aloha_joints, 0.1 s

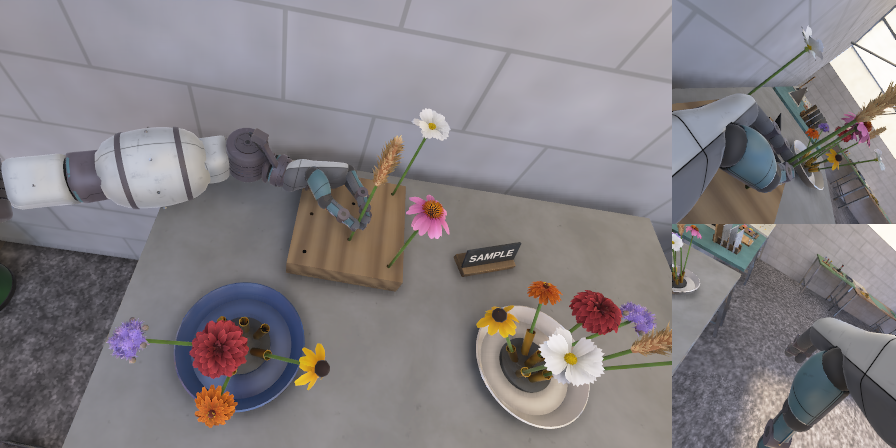R joints 99 22 -68 105 54 -102 71, 690 68 1270, 0 0 -100, 100 0 0, 119, tips 21 -14 152, 30 130 154, 6 130 155. L joints 30 42 20 53 114 -40 3, 744 773 974, 77 -63 -9, -63 -78 5, 2, tips 21 -46 153, 30 -68 155, 6 -68 155. Torso joints 540. Base. Camera 744 377 1567, -5 53 -85, 94 31 14
[0.523, 0.733, 0.350, 0.923, 1.984, -0.690, 0.049, 0.02, 0.021, -0.046, 0.153, 0.030, -0.068, 0.155, 0.006, -0.068, 0.155, 1.729, 0.376, -1.179, 1.824, 0.937, -1.788, 1.243, 1.00, 0.021, -0.014, 0.152, 0.030, 0.130, 0.154, 0.006, 0.130, 0.155, 0.540, 0.000, 0.000, 0.000]

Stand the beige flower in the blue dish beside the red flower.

[0.509, 0.753, 0.340, 0.966, 1.969, -0.672, 0.106, 0.00, 0.022, -0.053, 0.151, 0.030, -0.065, 0.154, 0.006, -0.064, 0.154, 1.729, 0.376, -1.179, 1.825, 0.937, -1.788, 1.243, 1.00, 0.021, -0.014, 0.152, 0.030, 0.130, 0.154, 0.006, 0.130, 0.155, 0.540, 0.000, 0.000, 0.000]
